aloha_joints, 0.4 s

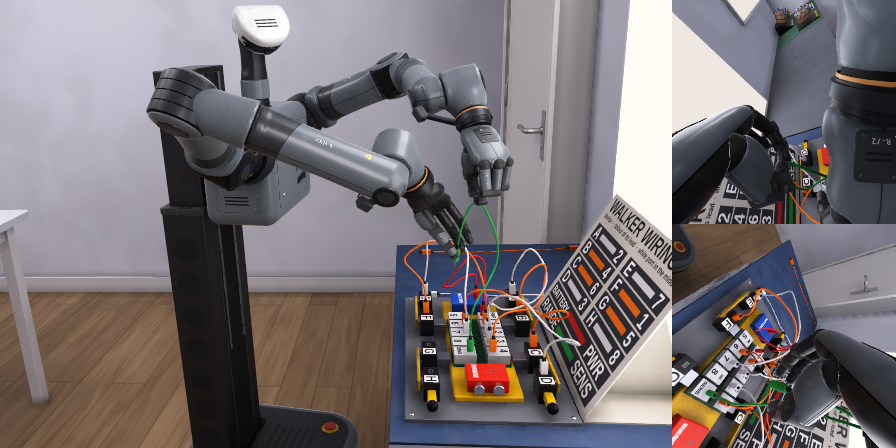R joints -24 123 9 112 -29 33 68, 518 -270 228, 55 -14 -82, -1 98 -18, 32, tips 17 22 123, 26 71 125, 6 71 125, -15 71 121. L joints 115 14 -85 67 104 -50 21, 567 -268 314, 0 0 -100, -53 85 0, 0, tips 17 -38 108, 24 -49 109, 6 -45 63, -14 -43 56. Torso joints 558. Base. Camera 609 -1358 623, -26 92 -30, 97 26 -5
[2.000, 0.246, -1.485, 1.176, 1.812, -0.877, 0.370, 0.00, 0.017, -0.038, 0.108, 0.024, -0.049, 0.109, 0.006, -0.045, 0.063, -0.014, -0.043, 0.056, -0.421, 2.144, 0.165, 1.951, -0.503, 0.576, 1.194, 0.33, 0.017, 0.022, 0.123, 0.026, 0.071, 0.125, 0.006, 0.071, 0.125, -0.015, 0.071, 0.121, 0.558, 0.000, 0.000, 0.000]

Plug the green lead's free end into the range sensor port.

[2.000, 0.246, -1.485, 1.175, 1.812, -0.877, 0.369, 0.00, 0.019, -0.049, 0.102, 0.023, -0.039, 0.102, 0.006, -0.045, 0.064, -0.013, -0.043, 0.056, -0.440, 2.153, 0.176, 1.946, -0.486, 0.570, 1.180, 0.25, 0.017, 0.026, 0.124, 0.026, 0.066, 0.125, 0.006, 0.066, 0.125, -0.015, 0.066, 0.121, 0.558, 0.000, 0.000, 0.000]
